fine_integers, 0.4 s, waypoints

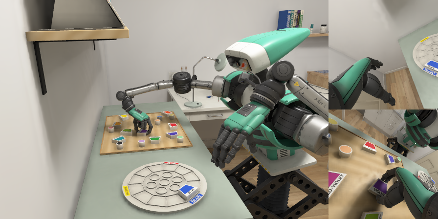R 535 -341 26, 0 0 -100, -93 37 0, 40, tips 15 19 124, 24 75 125, 7 75 125, -10 40 63, -21 39 57. L 336 386 255, 0 0 -100, -96 -29 0, 96, tips 15 12 123, 21 -106 124, 4 -106 125, -13 -107 122, -28 -104 102. Base. Camera 585 939 570, -12 -94 -32, -99 14 -2
53535,-34077,2608,-17561,25998,6,4040,1496,1921,12398,2371,7451,12517,653,7471,12510,-964,4032,6279,-2115,3940,5667,33610,38622,25543,25226,-18723,27,9600,1509,1201,12308,2107,-10566,12423,400,-10620,12530,-1252,-10690,12154,-2812,-10438,10221,0,0,0

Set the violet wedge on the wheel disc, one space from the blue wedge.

53268,-33420,5322,-17560,25998,3,2588,1711,4653,11681,2261,5955,12219,551,5972,12110,-961,4031,5923,-2034,3991,5390,33606,38614,25531,25072,-18915,32,9600,1509,1201,12308,2107,-10566,12423,400,-10620,12530,-1252,-10690,12154,-2812,-10438,10221,34,16,0
